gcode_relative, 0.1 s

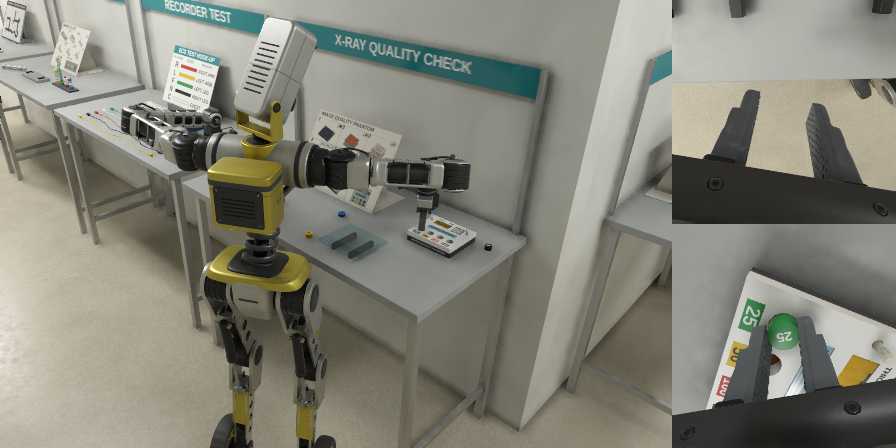R 367 -419 55, 1 2 -100, 99 10 1, 22. L 440 355 115, 0 0 -100, -69 -72 0, 38. Base. Camera -1293 -584 984, 84 23 -49, 27 -96 0

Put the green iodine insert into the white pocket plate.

T1 G91 G1 X0.0 Y0.4 Z-1.7 A-0.2 B0.2 C0.0 S0.0
